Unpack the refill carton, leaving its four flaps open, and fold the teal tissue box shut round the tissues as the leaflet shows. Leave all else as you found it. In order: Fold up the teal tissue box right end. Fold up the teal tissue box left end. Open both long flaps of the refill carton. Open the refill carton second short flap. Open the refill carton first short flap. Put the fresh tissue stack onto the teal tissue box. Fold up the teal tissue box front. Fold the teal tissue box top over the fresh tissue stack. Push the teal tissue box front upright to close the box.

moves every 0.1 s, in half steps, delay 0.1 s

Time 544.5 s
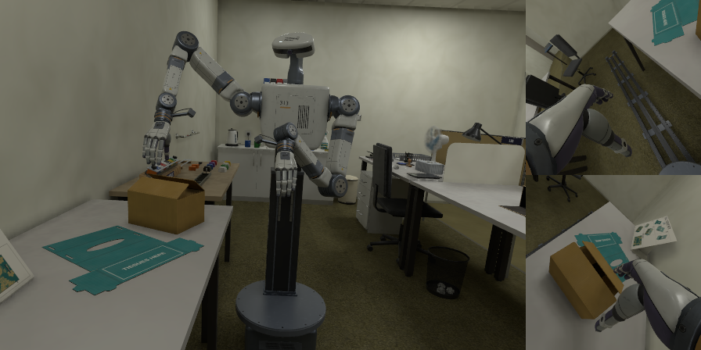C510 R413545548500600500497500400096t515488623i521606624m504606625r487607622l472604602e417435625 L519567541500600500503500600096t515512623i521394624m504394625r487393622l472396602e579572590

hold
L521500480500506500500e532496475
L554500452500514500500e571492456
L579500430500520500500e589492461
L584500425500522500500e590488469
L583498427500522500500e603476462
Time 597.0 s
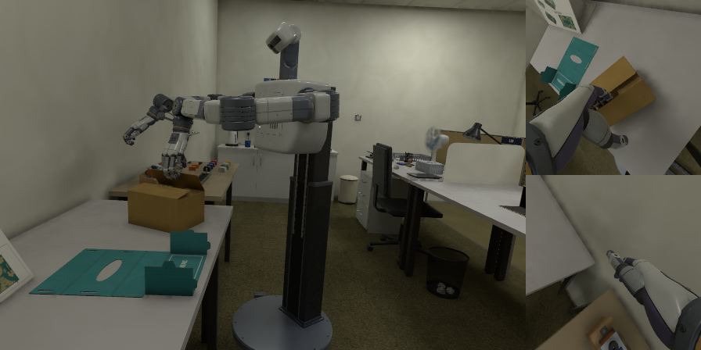C510 R367543625500600500410500456000t564596580i523580605m505585611r487578606l469568591e442490700 L427553548515593534539463584070t515496625i521411625m504411625r488410621l473412609e483501488

L529482564e478462530
L531500568e479480534
L531522566
L526540556
L519558543
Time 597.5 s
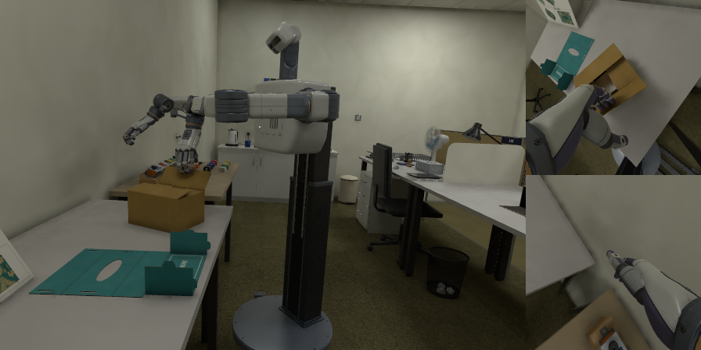C510 R367543625500600500410500456000t564596580i523580605m505585611r487578606l469568591e442490700 L434553565515593534539463584070t515496625i521411625m504410625r488410621l473411609e477496496

L512564529
L507546515
L502512504
L500460502
L502418504e494454502
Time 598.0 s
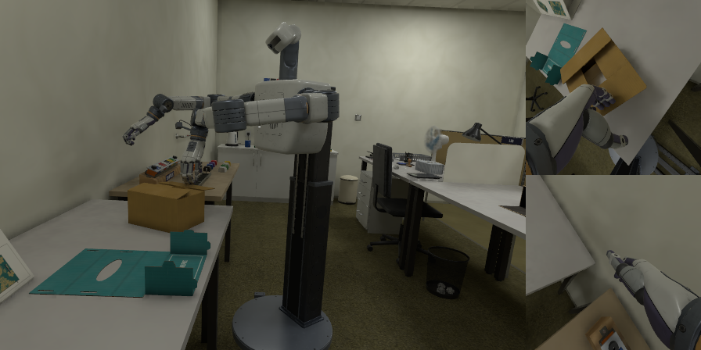C510 R367543625500600500410500456000t564596580i523580605m505585611r487578606l469568591e442490700 L437562570516593534539463584070t515496625i521411625m504410625r488410621l473411609e476503501

L500410496494500502500e494430500
L495428482488500505500e496420502
Re500500500 L485458463479500510500e500432502
L478482448469500514500e500454504
L477498440465500515500e500478504
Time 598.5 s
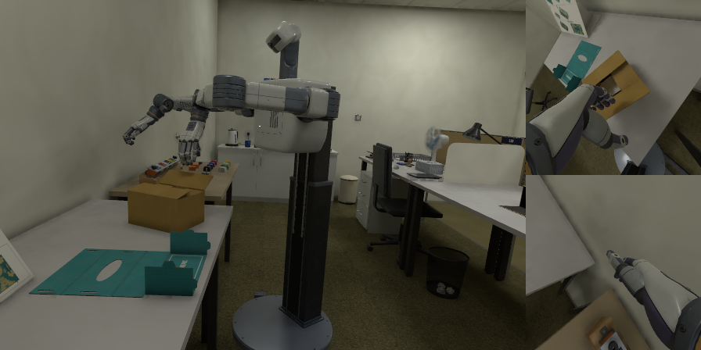C510 R367543625500600500410500456000t564596580i523580605m505585611r487578606l469568591e442489700 L435545564510597523541475588070t515496625i521411625m504410625r488410621l473411609e475487501

L475498440465500515500e500480504
L475500438465500517500e502492498
L475500438465500517500e500508498
L477500438465500517500e502512494
L475500440465500517500e502518494
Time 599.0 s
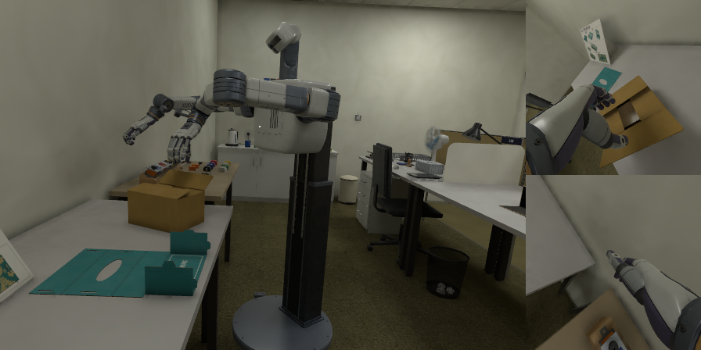C510 R367543625500600500410500456000t564596580i523580605m505585611r487578606l469568591e442490700 L428545547496600491542510590070t515496625i521411625m504410625r488410621l473411609e475484501

L475502440465500517500e502520494
L475502440465500517500e500510498
L477506442463500517500e498494504
L482516449467500515500e495494512
L487540465479500510500e496522506
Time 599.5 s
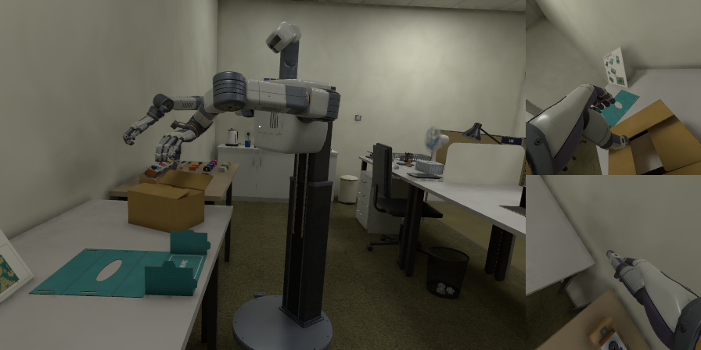C510 R367543625500600500410500456000t564596580i523580605m505585611r487578606l469568591e442490700 L421545530482590460538544581070t515496625i521411625m504410625r488410621l473411609e475486500

Re500504500 L490560481e500558496
L495578490e504582494
L497578492e508584495
L490552477e513562487
L483520461e520534470
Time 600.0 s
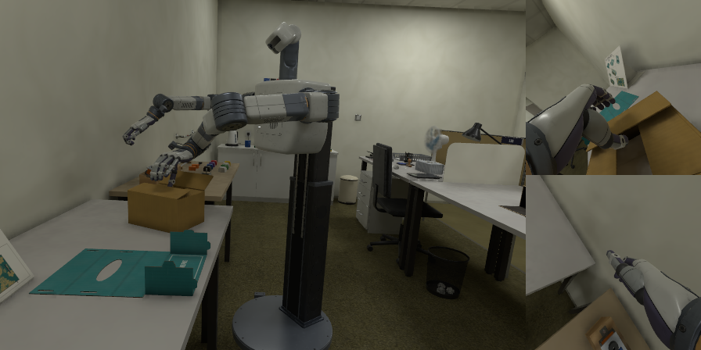C510 R367543625500600500410500456000t564596580i523580605m505585611r487578606l469568591e442490700 L419562525479587455537550578070t515496625i521411625m504410625r488410621l473411609e476500500

L486500469e512512479
hold
hold
L500500502
L500496500
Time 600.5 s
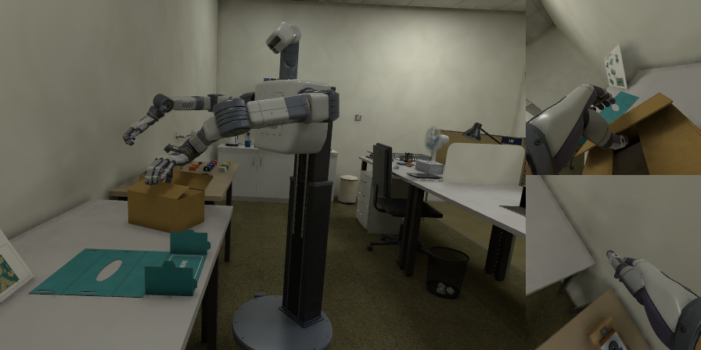C510 R367543625500600500410500456000t564596580i523580605m505585611r487578606l469568591e442490700 L417563520479587455537550578070t515496625i521411625m504410625r488410621l473411609e478505496

L497476492e505498490
L493454485e507484483
L488448471e508470477
L483448461
L478460450
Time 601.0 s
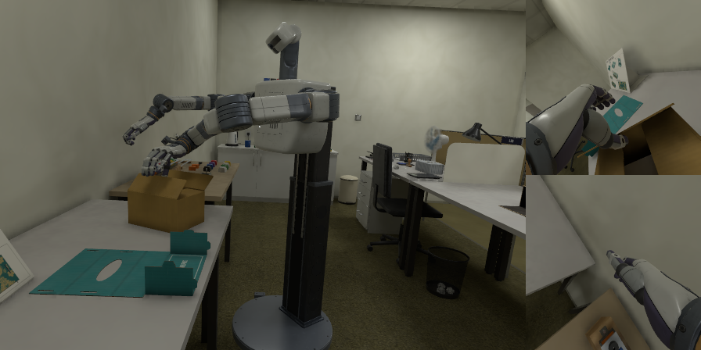C510 R367543625500600500410500456000t564596580i523580605m505585611r487578606l469568591e442490700 L415554515479587455537550578070t515496625i521411625m504410625r488410621l473411609e479501493

L471470442
L469488436
L471506436e514492479
L473526440e511510485
L476542448e513528487
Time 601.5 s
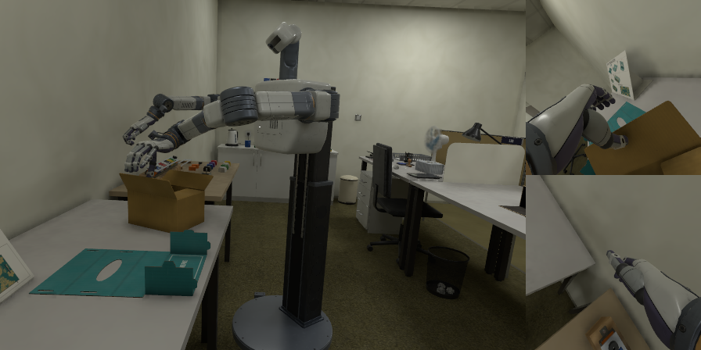C510 R367543625500600500410500456000t564596580i523580605m505585611r487578606l469568591e442490700 L407550500479587455537550578070t515496625i521411625m504410625r488410621l473411609e483497486

L481558461e510542495
L488560473e502536504
L495544486e498524506
L498510496
L498458498
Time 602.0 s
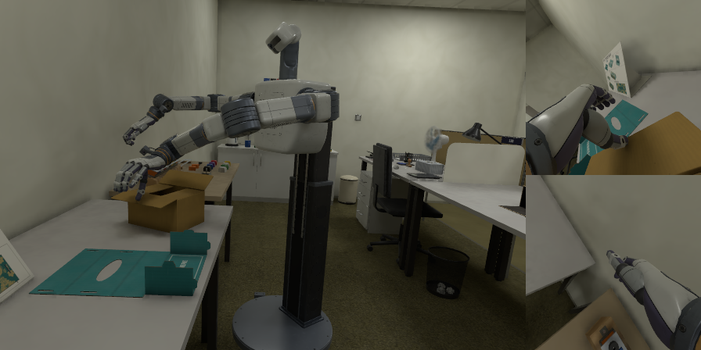C510 R367543625500600500410500456000t564596580i523580605m505585611r487578606l469568591e442490700 L404562492479587455537550578070t515496625i521411625m504410625r488410621l473411609e485504486

L498418496
L504412502502504498500e510444479
L509432507504510494500e511448481
L513460515505520488500
L516482519507528481500
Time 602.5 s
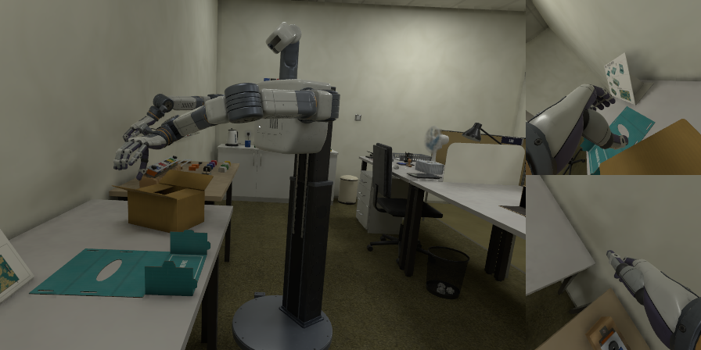C510 R367543625500600500410500456000t564596580i523580605m505585611r487578606l469568591e442490700 L405545493479588457542547577070t515496625i521411625m504410625r488410621l473411609e487494482

L520494523506532479500
L520500525506532479500
L520500525508532479500
L520500527508532479500
L520498527508530479500
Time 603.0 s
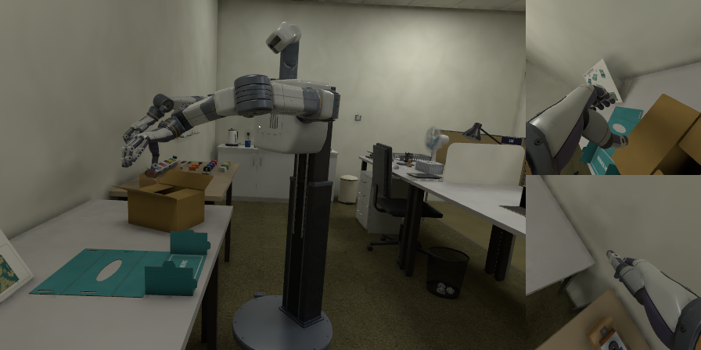C510 R367543625500600500410500456000t564596580i523580605m505585611r487578606l469568591e442490700 L410544499486594468571532563070t515496625i521411625m504410625r488410621l473411609e493489475

L520500527508530479500e519480484
L520500527508532479500
L520500527506532479500
L520498527506532479500
L520498527508532479500
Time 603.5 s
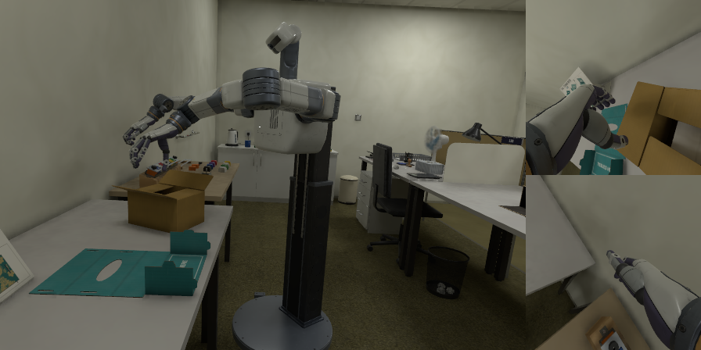C510 R367543625500600500410500456000t564596580i523580605m505585611r487578606l469568591e442490700 L416544507496597477590513541070t515496625i521411625m504410625r488410621l473411609e498485470

L520500529508532479500
L520500527508530479500
L520500527508530479500
L518500527508532479500e502490500
L518502527508532479500
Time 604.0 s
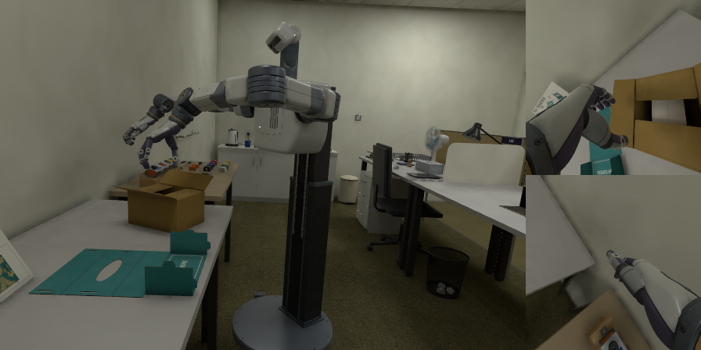C510 R367543625500600500410500456000t564596580i523580605m505585611r487578606l469568591e442490700 L422544515509598484599493513070t515496625i521411625m504410625r488410621l473411609e501484468

L520500529508532479500
L520500529508532479500
L518500529506532479500
L520502529506530479500
L520502529508530479500
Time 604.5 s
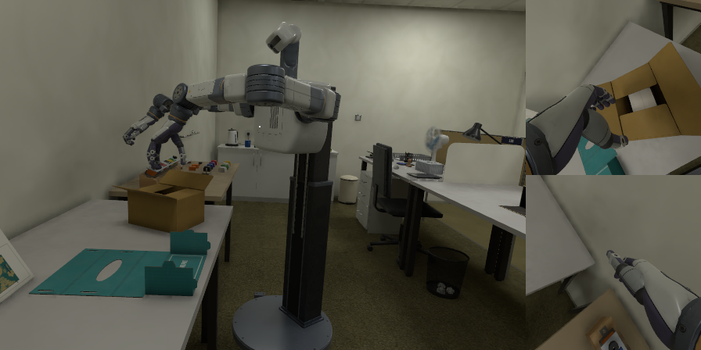C510 R367543625500600500410500456000t564596580i523580605m505585611r487578606l469568591e442490700 L427544522523596485595474483070t515496625i521411625m504410625r488410621l473411609e501483469

L518500529508532479500
L518502527507530481500
L511500517505518490500
L504500506502506496500
hold
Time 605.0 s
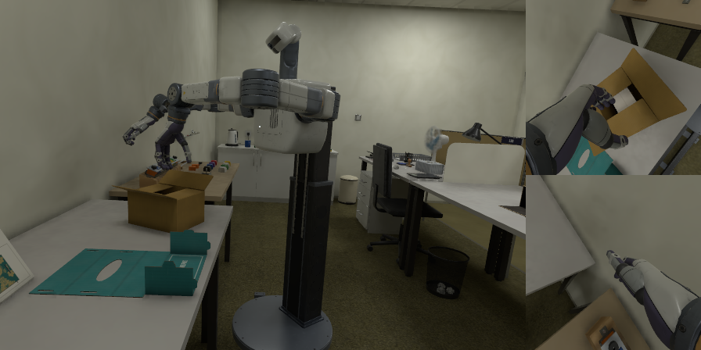C510 R367543625500600500410500456000t564596580i523580605m505585611r487578606l469568591e442490700 L432544528534593484584463461070t515496625i521411625m504410625r488410621l473411609e498485471

hold
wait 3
L500500498
hold
hold
hold
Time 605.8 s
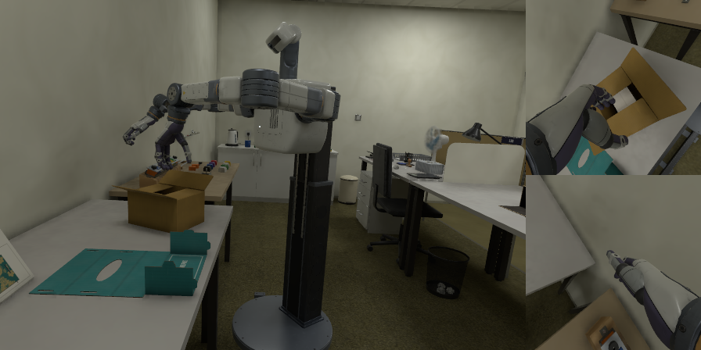C510 R367543625500600500410500456000t564596580i523580605m505585611r487578606l469568591e442490700 L432544528534593484584463461070t515496625i521411625m504410625r488410621l473411609e498485471

L500534502
L502568502e498528500
L502586502e496538500
L500582500e500540500
L502582500e496542504
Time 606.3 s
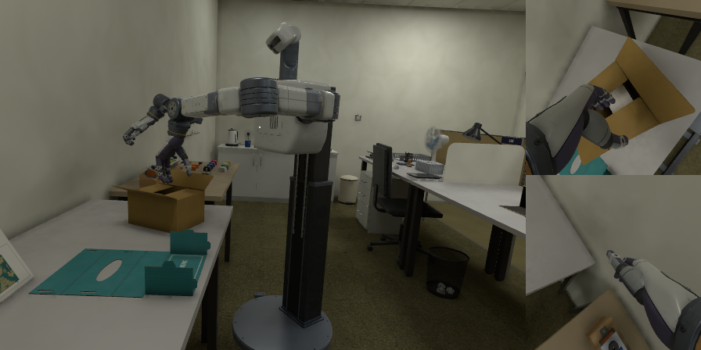C510 R367543625500600500410500456000t564596580i523580605m505585611r487578606l469568591e442490700 L432558528534593484584462461070t515496625i521411625m504410625r488410621l473411609e497491471

L506576498e500540502
L523548490e515524489
L539512481e532500473
L535472483
L521444490502500500500
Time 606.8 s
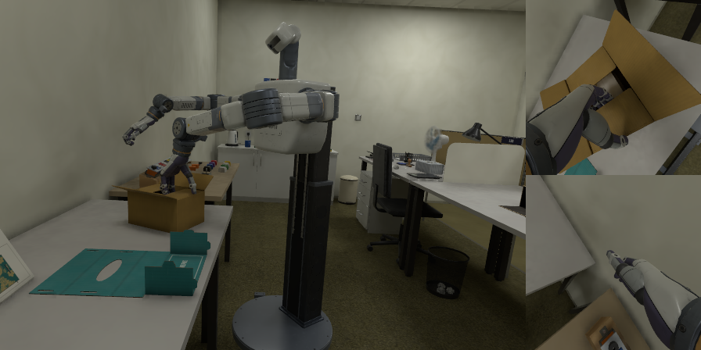C510 R367543625500600500410500456000t564596580i523580605m505585611r487578606l469568591e442490700 L438570525534593484584462461070t515496625i521411625m504410625r488410621l473411609e500498469

L521432490
L533436485l500497499
L548442476
L560454471
L566470469
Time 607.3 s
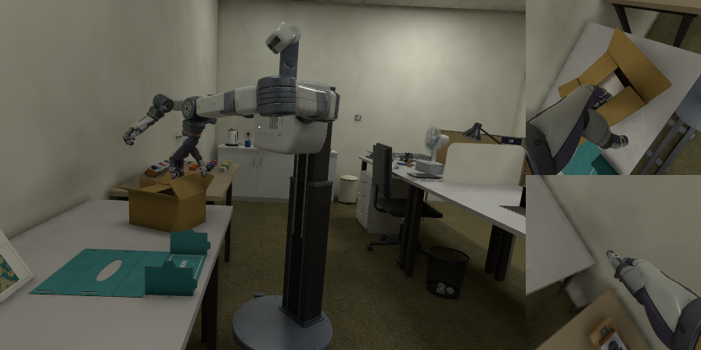C510 R366543625500600500410500456000t564596580i523580605m505585611r487578606l469568591e442490700 L447554521534593485584463461070t515496625i521411625m504410625r488410621l473408608e509490463

L572492466e568490469
L568518469e568500471
L562538471
L546558478
L531566484
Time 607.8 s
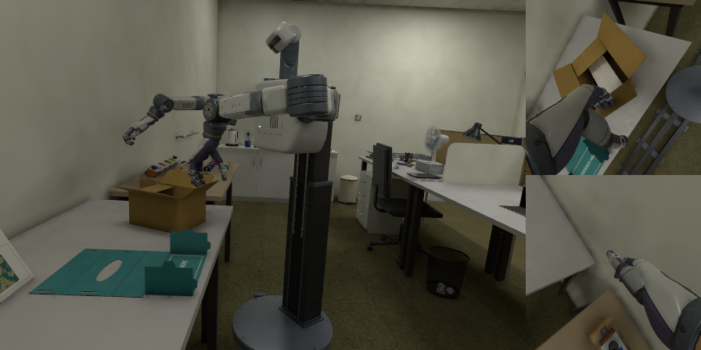C510 R367543625500600500410500456000t564596580i523580605m505585611r487578606l469568591e442490700 L464556513534593485584463461070t515496625i521411625m504410625r488410621l473408608e526489455

L515548493
L506514498
L502460500
L504418498
L496406500500500504500e512452497
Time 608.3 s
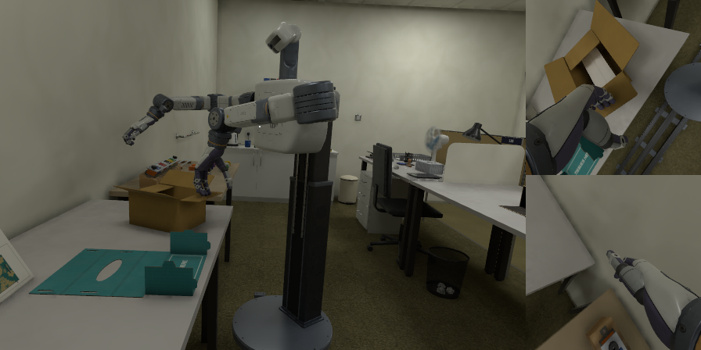C510 R367543625500600500410500456000t564596580i523580605m505585611r487578606l469568591e442490700 L467559512534593485584463461070t515496625i521411625m504410625r488410621l473408608e531493454

L485422507503500510500e504460502
L459452517510500519500
L438480525514500527500
L426496528517500533500
L424500530517500533500
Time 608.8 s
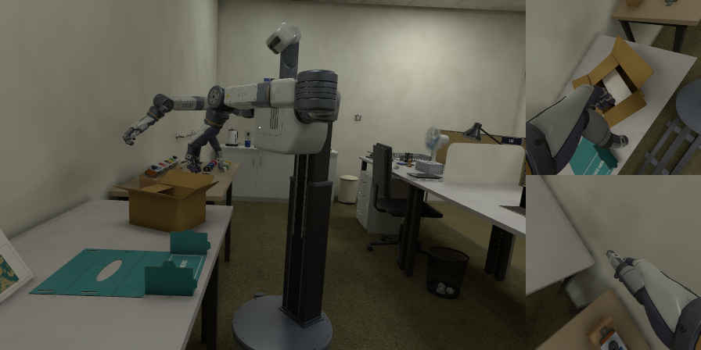C510 R367543625500600500410500456000t564596580i523580605m505585611r487578606l469568591e442491700 L457545516518598492589480459070t515496625i521411625m504410625r488410621l473408608e531486454

L424500532517500535500
L424500532517500535500
L424500532517500537500
L422500532515500537500e475536510
L422502530515500535500
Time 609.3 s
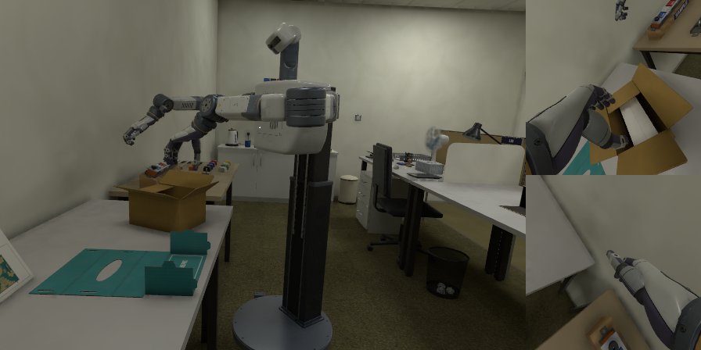C510 R367543625500600500410500456000t564596580i523580605m505585611r487578606l469568591e442490700 L436544525487599506590514458070t515496625i521411625m504410625r488410621l473408608e526495455

L424504532517500535500
L426506530517500535500
L430510528517500535500
L448530522512498525500
L467554515507498513500
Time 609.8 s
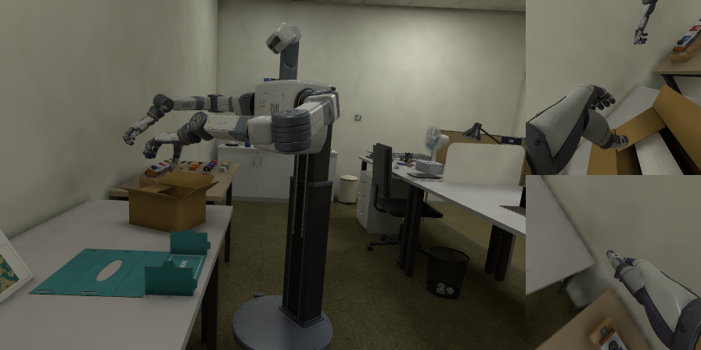C510 R367543625500600500410500456000t564596580i523580605m505585611r487578606l469568591e442490700 L415545533459589520580546462070t515496625i521411625m504410625r488410621l473408608e518510460

L485572507503500508500
L494580502500500504500
L498586500
L498580500
L500550500
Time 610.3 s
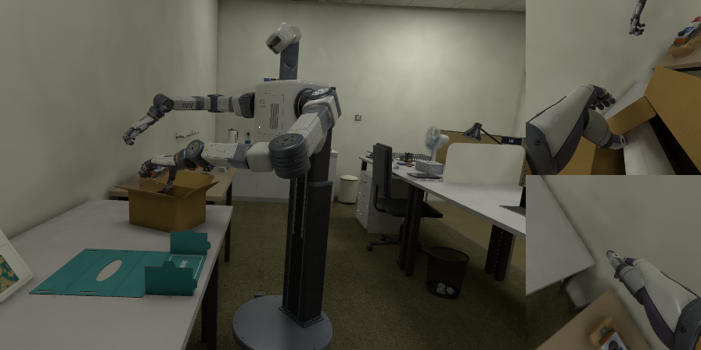C510 R367543625500600500410500456000t564596580i523580605m505585611r487578606l469568591e442490700 L412565535455587521578550463070t515496625i521411625m504410625r488410621l473408608e519527466

L502518500
hold
hold
hold
hold
L477500510
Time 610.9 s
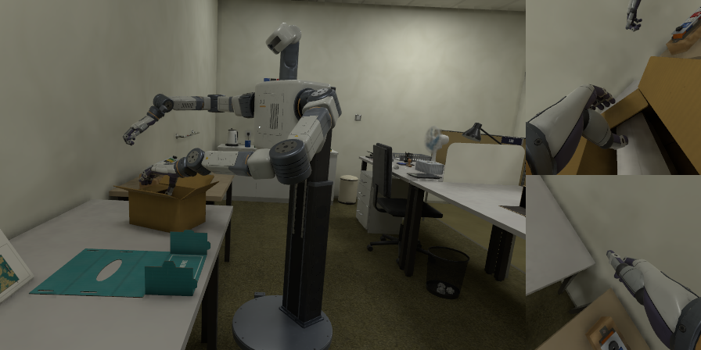C510 R367543625500600500410500456000t564596580i523580605m505585611r487578606l469568591e442490700 L412569535455586521578550463070t515496625i521411625m504410625r488410621l473408608e520531468

L457494519
L463472519
L479448510e472460496
L479432510t500499500e470452496
L467432517
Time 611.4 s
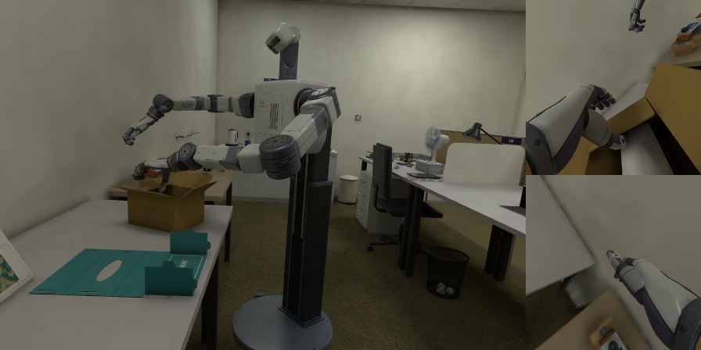C510 R366543625500600500410500456000t564596580i523580605m505585611r487578606l469568591e442490700 L405564538455587521579550463071t515496625i521411625m504410625r488410621l473408608e512527469

L454444524
L440454529
L432472531
L430492534
L432516531
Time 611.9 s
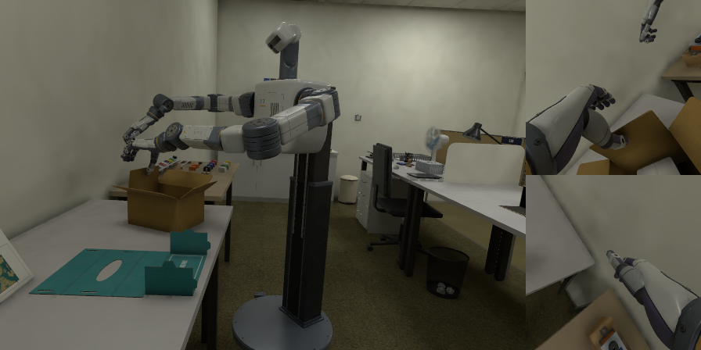C510 R367543625500600500410500456000t564596580i523580605m505585611r487578606l469568591e442490700 L392550544455587521578550463070t515496625i521411625m504410625r488410621l473408608e499516475

L438536529
L454558522
L469566514
L485548507
L494512502
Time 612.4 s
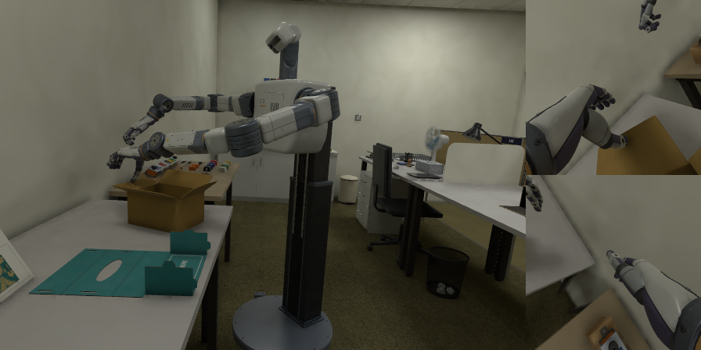C510 R367543625500600500410500456000t564596580i523580605m505585611r487578606l469568591e442490700 L378561550455587521579550463070t515496625i521411625m504410625r488410621l473408608e488518488

L498458500
L496416500e491444483
L502408498500496498500e494446480
L512428495502488496500e505472482
L521458492503478492500e513514489
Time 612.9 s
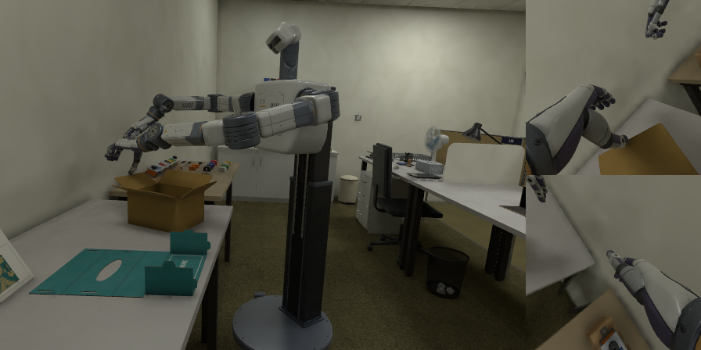C510 R367543625500600500410500456000t564596580i523580605m505585611r487578606l469568591e442490700 L377550551455587521579550464070t515496625i521411625m504410625r488410621l473408608e486512486

L527484490503470490500e516534495
L531500486505464488500
L533500485505462488500
L535502485503464488500
L537502483503464488500
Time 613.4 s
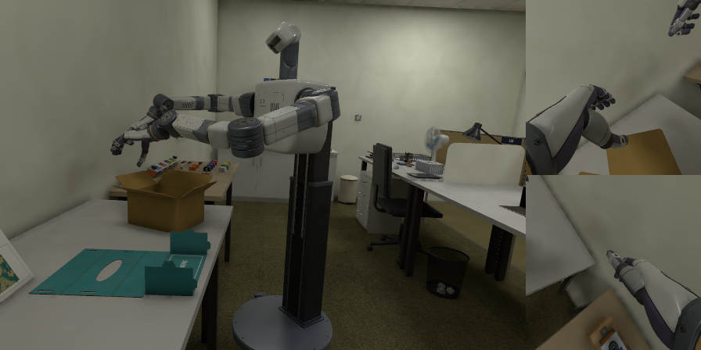C510 R367543625500600500410500456000t564596580i523580605m505585611r487578606l469568591e442490700 L384545547459590512590543490070t515496625i521411625m504410625r488410621l473408608e490518485

L537504483503464488500
L537504485503464488500
L537504485505462488500e495504508
L535504485505464488500
L535504485503464486500
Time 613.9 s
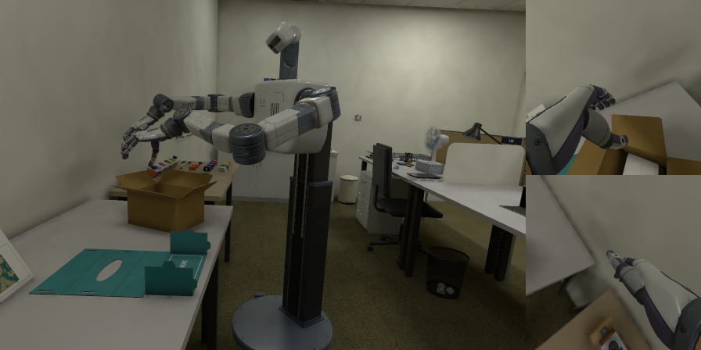C510 R367543625500600500410500456000t564596580i523580605m505585611r487578606l469568591e442490700 L394545543466594503592533522070t515496625i521411625m504410625r488410621l473408608e490522486

L535504485503464486500
L535504483503464486500
L535502483503464488500
L537502483503464488500
L537504483505464486500e489500515
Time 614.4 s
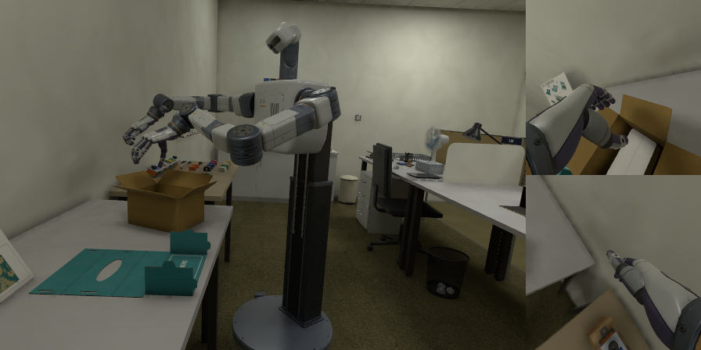C510 R367543625500600500410500456000t564596580i523580605m505585611r487578606l469568591e442490700 L404546538477597497582521553070t515496625i521411625m504410625r488410621l473408608e488523490

L535504485505464486500e489498515
L535502483503464488500e489488509
L535504483503464488500e488474501
L535504481503464486500e486462497
L535504483505464486500e485438487
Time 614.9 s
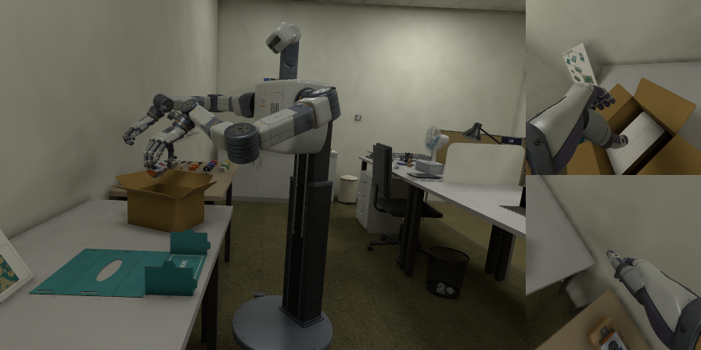C510 R367543625500600500410500456000t564596580i523580605m505585611r487578606l469568591e442490700 L414547533489599496562510578070t515496625i521411625m504410625r488410621l473408608e486521492

L531502484505466488500e485420483
L521500486501478492500e491444489
Le498480496
hold
hold
